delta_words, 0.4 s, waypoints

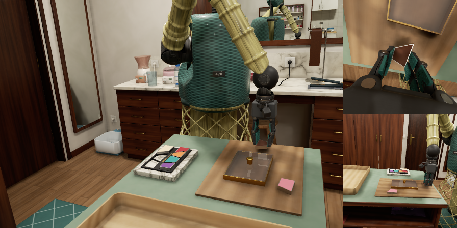R 316 416 979, 0 100 0, -87 0 49, 38. Base. Camera 464, -2 29 96, 100 7 0

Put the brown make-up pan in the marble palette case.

R left 50 up 59 near 8 ccw 24 close 16 B500500500
